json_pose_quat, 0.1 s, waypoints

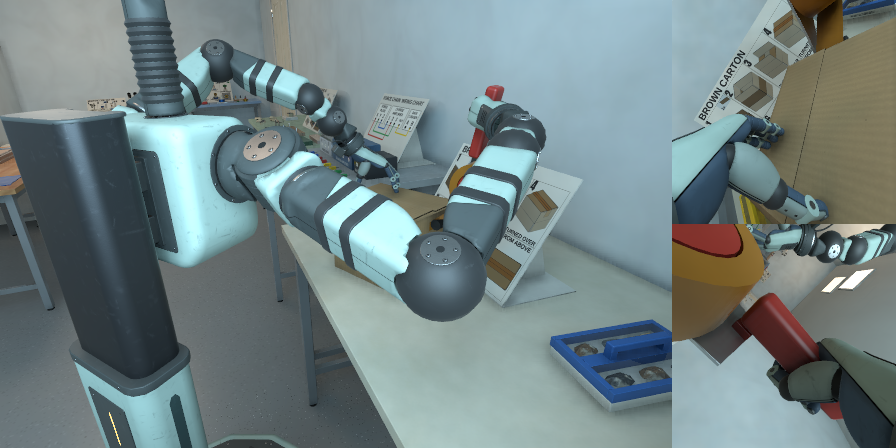R 454 -446 1175, 99 -17 0, 16 96 23, 0, tips 29 53 87, 16 27 67, 5 27 63, -8 26 63. L 480 -169 979, 2 -2 -100, -61 79 -2, 81, tips 14 9 102, 18 -89 104, 3 -91 105, -11 -90 102. Base. Camera -372 -603 1282, 77 51 -38, 53 -85 -5
{"right": {"position": [0.454, -0.446, 1.175], "rotation": [0.709, 0.139, 0.692, 0.021], "gripper": 0.000, "thumb": [0.029, 0.053, 0.087], "index": [0.016, 0.027, 0.067], "middle": [0.005, 0.027, 0.063], "ring": [-0.008, 0.026, 0.063]}, "left": {"position": [0.480, -0.169, 0.979], "rotation": [0.005, -0.322, 0.947, -0.010], "gripper": 0.081, "thumb": [0.014, 0.009, 0.102], "index": [0.018, -0.089, 0.104], "middle": [0.003, -0.091, 0.105], "ring": [-0.011, -0.090, 0.102]}, "base": [0.000, 0.000, 0.000]}

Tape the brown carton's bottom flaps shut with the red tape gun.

{"right": {"position": [0.454, -0.445, 1.195], "rotation": [0.707, 0.158, 0.689, 0.037], "thumb": [0.027, 0.062, 0.080], "index": [0.017, 0.036, 0.042], "middle": [0.005, 0.043, 0.054], "ring": [-0.008, 0.036, 0.038]}, "left": {"position": [0.478, -0.166, 0.968], "rotation": [-0.002, -0.318, 0.948, 0.005], "gripper": 0.072, "thumb": [0.014, 0.006, 0.102], "middle": [0.004, -0.086, 0.107], "ring": [-0.011, -0.092, 0.101]}, "base": [0.000, 0.000, 0.001]}
